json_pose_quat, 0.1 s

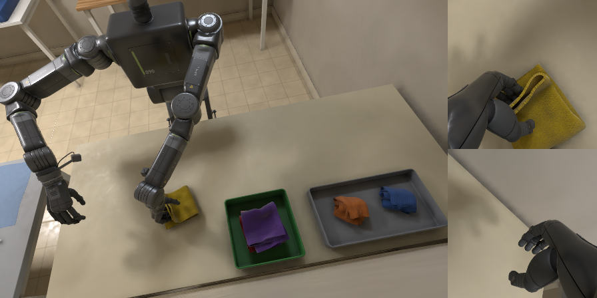R 539 -354 152, 16 3 -99, 97 20 16, 47, tips 15 16 124, 21 78 125, 4 78 125, -13 78 121, -28 80 109. L 546 -51 36, -14 50 -85, -23 82 52, 36, tips 15 -21 124, 21 -72 125, 4 -71 125, -12 -71 122, -28 -73 110. Base. Camera 824 210 910, -50 -2 -87, 14 99 -10
{"right": {"position": [0.539, -0.354, 0.152], "rotation": [0.052, 0.631, 0.771, 0.064], "gripper": 0.047, "thumb": [0.015, 0.016, 0.124], "index": [0.021, 0.078, 0.125], "middle": [0.004, 0.078, 0.125], "ring": [-0.013, 0.078, 0.121], "little": [-0.028, 0.080, 0.109]}, "left": {"position": [0.546, -0.051, 0.036], "rotation": [0.036, 0.133, -0.954, -0.268], "gripper": 0.036, "thumb": [0.015, -0.021, 0.124], "index": [0.021, -0.072, 0.125], "middle": [0.004, -0.071, 0.125], "ring": [-0.012, -0.071, 0.122], "little": [-0.028, -0.073, 0.110]}, "base": [0.000, 0.000, 0.000]}

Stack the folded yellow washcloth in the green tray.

{"right": {"position": [0.539, -0.354, 0.153], "middle": [0.004, 0.077, 0.125], "ring": [-0.013, 0.078, 0.122], "little": [-0.028, 0.079, 0.109]}, "left": {"position": [0.547, -0.053, 0.038], "rotation": [0.035, 0.131, -0.956, -0.261], "gripper": 0.034, "thumb": [0.015, -0.022, 0.124], "index": [0.021, -0.071, 0.125], "ring": [-0.013, -0.071, 0.122], "little": [-0.027, -0.073, 0.110]}}
